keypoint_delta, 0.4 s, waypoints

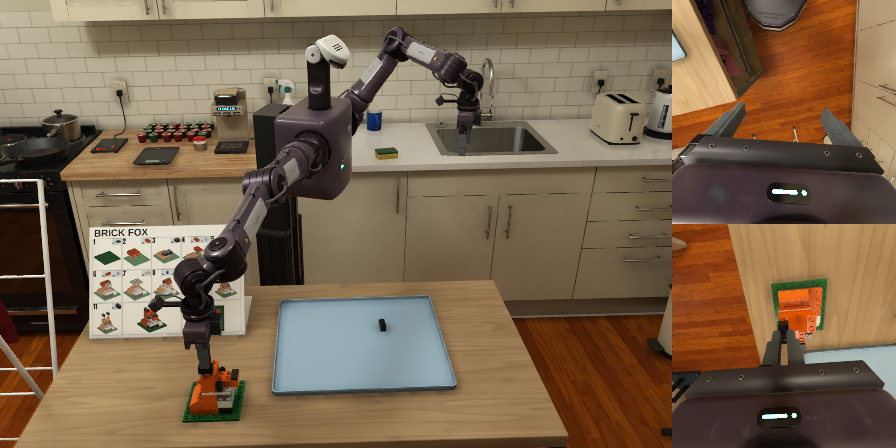R -298 838 1035, 0 100 0, -2 0 100, 8. L 401 639 1838, 0 100 0, 30 0 95, 110. Base. Camera 993, -1 44 90, 100 2 0

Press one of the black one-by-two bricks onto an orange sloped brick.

R500503501500501507501501491 L500500500500500500500500500 B499500500
